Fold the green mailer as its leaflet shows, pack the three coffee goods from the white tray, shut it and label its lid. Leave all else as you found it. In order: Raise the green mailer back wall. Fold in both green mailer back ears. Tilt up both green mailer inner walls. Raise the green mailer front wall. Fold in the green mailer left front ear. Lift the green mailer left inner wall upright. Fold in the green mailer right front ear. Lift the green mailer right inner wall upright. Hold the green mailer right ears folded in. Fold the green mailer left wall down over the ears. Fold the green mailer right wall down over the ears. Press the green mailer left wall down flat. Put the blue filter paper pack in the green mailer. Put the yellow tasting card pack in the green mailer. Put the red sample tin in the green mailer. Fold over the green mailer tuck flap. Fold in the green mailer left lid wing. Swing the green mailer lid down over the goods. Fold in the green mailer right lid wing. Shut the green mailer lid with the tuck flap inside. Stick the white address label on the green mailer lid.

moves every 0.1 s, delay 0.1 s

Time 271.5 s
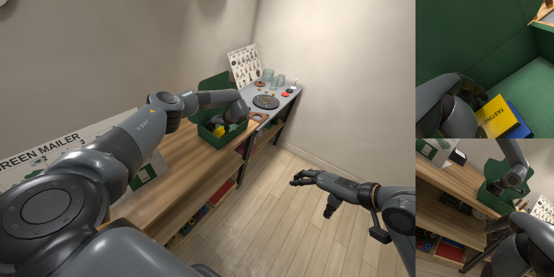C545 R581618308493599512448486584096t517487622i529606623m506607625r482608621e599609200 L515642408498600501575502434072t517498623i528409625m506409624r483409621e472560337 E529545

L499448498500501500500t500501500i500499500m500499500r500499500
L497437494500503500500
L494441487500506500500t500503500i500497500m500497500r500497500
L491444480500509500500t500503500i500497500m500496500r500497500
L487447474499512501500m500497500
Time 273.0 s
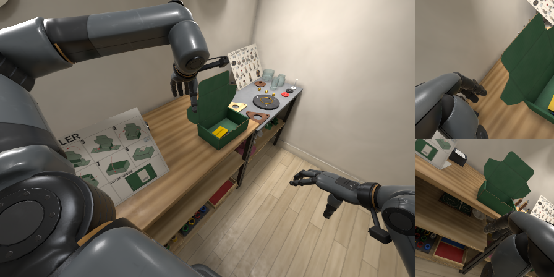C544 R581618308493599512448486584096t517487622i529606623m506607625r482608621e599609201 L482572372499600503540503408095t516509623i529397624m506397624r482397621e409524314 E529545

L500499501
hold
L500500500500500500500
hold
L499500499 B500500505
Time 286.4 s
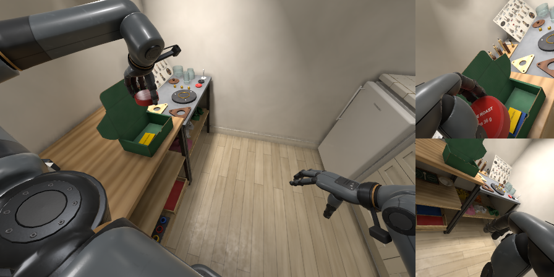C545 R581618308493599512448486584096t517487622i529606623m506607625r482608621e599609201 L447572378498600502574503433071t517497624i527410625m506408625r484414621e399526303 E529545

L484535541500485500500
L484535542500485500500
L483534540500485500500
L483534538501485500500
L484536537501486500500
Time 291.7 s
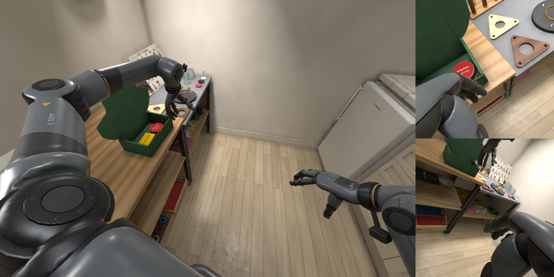C545 R581618308493599511448486584096t517487622i529606623m506607625r482608621e599609201 L477611409558581503578445471095t517509623i529398624m506397625r482397621e418549328 E529545

L556497487500499477500t500501500m500499500e499509500
L556498487500499477500t500501500r500499500e501513501
L557498487500500477500i500499500m500499500
L557498487500500477500t500501500m500499500r500499500
L557498487500500477500t500501500i500499500m500498500r500499500
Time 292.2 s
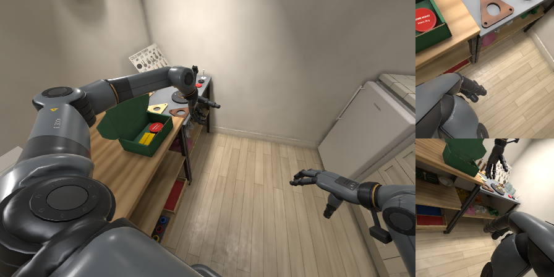C545 R581618308493599512448486584096t517487622i529606623m506607625r482608621e599609201 L506608403584554503553420471096t517510623i529396624m506396625r482396621e419553328 E529545

L557499487501500477500t500502499i500498499m500498500r500498500
L557499487501499477500
L557499488500499477500t500502499i500498499m500498500r500498500
L558499487500499477500
L554499488501499479500
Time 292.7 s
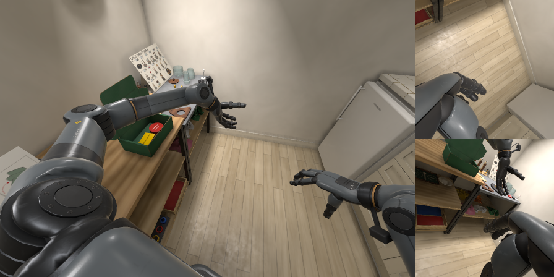C545 R581618308493599512448487584096t517487622i529606623m506607625r482608621e599609201 L540605396599511504512405471096t517512622i529394623m506393625r482393621e428569330 E529545

L534500493501499487500
hold
hold
hold
L500500500
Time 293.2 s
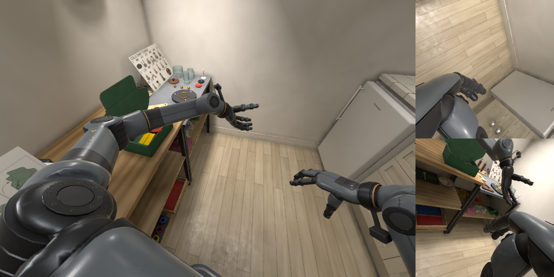C545 R581618308493599512448486584096t517487622i529606623m506607625r482608621e599609201 L549605394600500505501404470096t517513622i529394623m506393625r482393621e432574330 E529545

hold
L502500499
hold
hold
hold
hold
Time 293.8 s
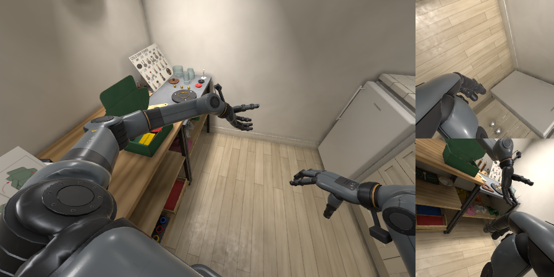C545 R581618308493599512448486584096t517487622i529606623m506607625r482608621e599609201 L549605394600500505501404470096t517513622i529394623m506393625r482393621e432574330 E529545

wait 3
L501499500500500499500
L503496498499499497500
L508490496496498492500
L514481494493496486500e502507498
L518473492490493481500e502509497
L518464493486490476500e502514495
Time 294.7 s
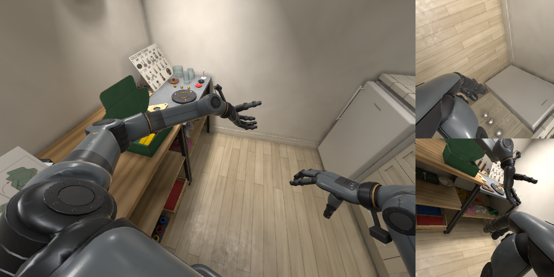C545 R581618308493599512448486584096t517487622i529606623m506607625r482608621e599609201 L554598392598485511488403477096t517513622i529394623m506393625r482393621e433578329 E529545

L514459496481488471500e503519493
L507457500477485467500e503522490
L497459506471482464500e503525488
L486467512465479464500
L477482517459477465500
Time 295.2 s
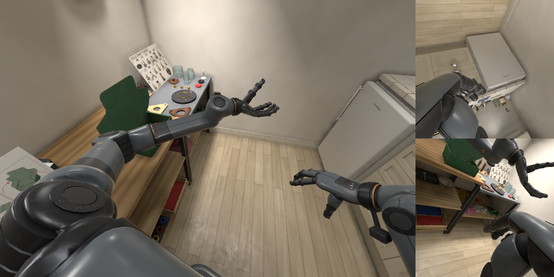C545 R581618308493599511448486584096t517487622i529606623m506607625r482608621e599609201 L557576394569448551437422505096t517513622i529394623m506393625r482393621e434588325 E529545

L469498518455477466500e506533479
L465517514450477468500e506535475
L464536506446478472500e505532474
L467550493444481476500e504530473
L472558478444484480500e504528471
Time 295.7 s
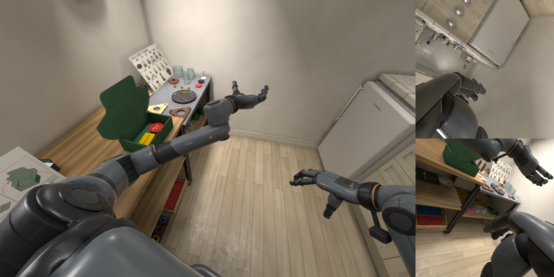C545 R581618308493599511448486584096t517487622i529606623m506607625r482608621e599609201 L538585402514498599403482514096t517513622i529394623m506393625r482393621e436604313 E529545

L478559463445487484500e504525471
L484554450446491488500e503522472
L488546440449496491500e503520473
L489535435454499494500e503517473
L490525435460501496500e503514475
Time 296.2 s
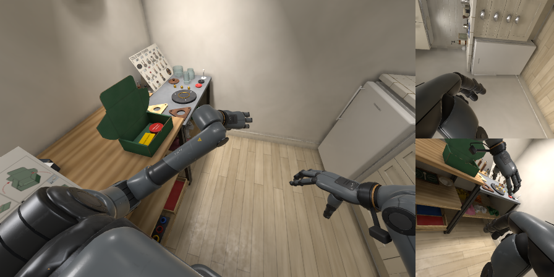C545 R581618308493599511448486584096t517487622i529606623m506607625r482608621e599609201 L528613380508575566401512498096t517513622i529394623m506393625r482393621e437614300 E529545

L491516439465503498500e503511478
L491509446471505499500e503509482
L491504454477505499500e502507485
L492502464482505500500e501506488
L493500475488504500500e502503492
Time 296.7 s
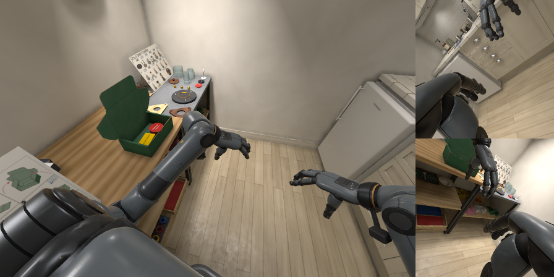C545 R581618308493599511448486584096t517487622i529606623m506607625r482608621e599609201 L523622345514598510401515496096t517513622i529394623m506393625r482393621e438620287 E529545

L496499486493502501500
hold
L500500499
hold
hold
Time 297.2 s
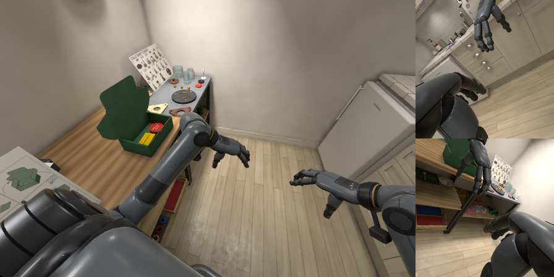C545 R581618308493599512448486584096t517487622i529606623m506607625r482608621e599609201 L521622340514599501401514497096t517513622i529394623m506393625r482393621e438621286 E529545

hold
hold
L499500500
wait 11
R500498500 L500498500
R500492500e500492500 L500491500e501492500
